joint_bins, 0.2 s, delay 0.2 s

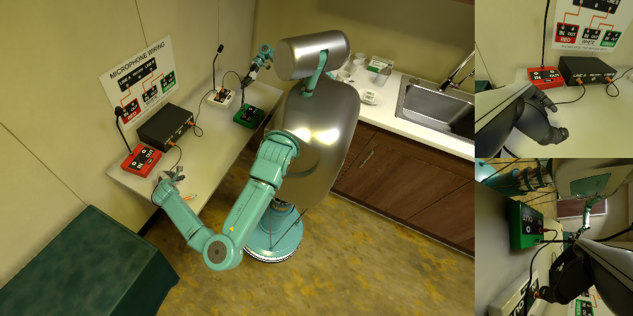R joints 29 59 -11 75 114 -87 -133, 479 -401 132, 56 32 -76, -41 91 8, 23, tips 15 20 124, 15 73 126, 6 44 74. L joints -1 66 -6 111 90 -43 33, 431 296 110, -8 -72 -69, -98 -7 19, 22, tips 15 -21 125, 16 -73 126, 6 -43 74. Torso joints 314. Base. Camera -10 675 960, 25 -55 -80, -88 -47 6

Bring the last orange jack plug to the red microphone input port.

128 128 128 128 128 128 128 62 128 128 128 128 128 128 128 128 128 129 120 132 110 147 105 76 59 128 128 128 128 128 128 128 128 128 128 128 128 128
